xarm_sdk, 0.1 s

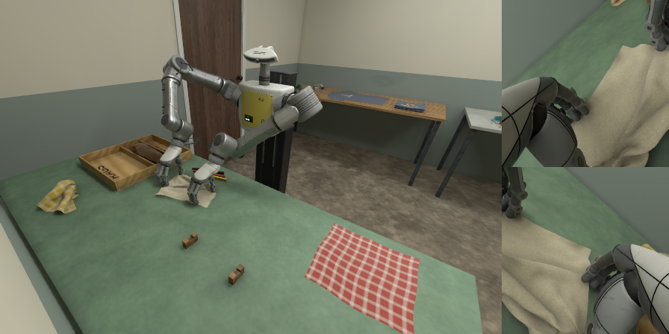R 702 -41 837, 2 0 -100, 99 14 2, 79, tips 10 0 133, 25 96 136, 6 96 136, -12 97 131. L 700 154 836, 2 0 -100, -99 11 -2, 79, tips 11 -1 133, 25 -96 135, 6 -96 135, -11 -97 132. Base. Camera 1195 766 1410, -70 -52 -50, -61 79 3
right.set_servo_cartesian([702.1, -41.5, 837.0, 178.7, 0.0, 98.1])
right.set_gripper_position(650)
right.move_thumb(10.4, 0.4, 133.5)
right.move_index(24.9, 95.7, 135.5)
right.move_middle(6.4, 96.1, 135.5)
right.move_ring(-11.7, 96.7, 131.5)
left.set_servo_cartesian([700.0, 154.2, 836.0, -178.8, -0.1, -96.3])
left.set_gripper_position(650)
left.move_thumb(10.5, -0.9, 133.3)
left.move_index(25.0, -96.4, 135.1)
left.move_middle(6.3, -96.3, 135.0)
left.move_ring(-11.4, -97.0, 131.5)
base.move(0.0, 0.0, 0.0)

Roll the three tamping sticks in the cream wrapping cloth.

right.set_servo_cartesian([702.4, -41.7, 835.0, 178.4, 0.1, 98.1])
right.set_gripper_position(466)
right.move_thumb(11.4, 19.4, 134.5)
right.move_index(23.9, 86.7, 135.5)
right.move_middle(6.4, 90.1, 135.5)
right.move_ring(-11.7, 89.7, 131.5)
left.set_servo_cartesian([700.1, 154.1, 834.8, -178.7, -0.2, -96.3])
left.set_gripper_position(600)
left.move_thumb(10.5, -6.9, 134.3)
left.move_index(25.0, -92.4, 135.1)
left.move_middle(6.3, -94.3, 135.0)
left.move_ring(-11.4, -93.0, 131.5)
base.move(-0.1, 0.2, 0.0)
